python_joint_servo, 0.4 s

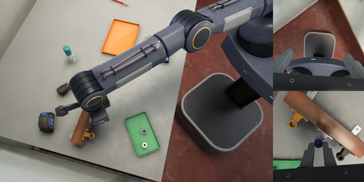R joints 6 83 3 7 -23 86 5, 717 -276 81, 4 -1 -100, -18 -98 0, 17. L joints -45 18 -7 85 -13 90 40, 375 44 390, 0 0 -100, 0 -100 0, 110. Torso joints 536. Camera 731 -62 743, -24 -29 -93, -79 61 2
right.servo_j([0.098, 1.451, 0.046, 0.115, -0.401, 1.495, 0.091])
right.gripper.move(0.017)
left.servo_j([-0.793, 0.306, -0.129, 1.490, -0.235, 1.568, 0.693])
left.gripper.move(0.110)
torso.move(0.536)

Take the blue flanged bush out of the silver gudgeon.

right.servo_j([0.091, 1.435, 0.045, 0.125, -0.401, 1.504, 0.096])
right.gripper.move(0.015)
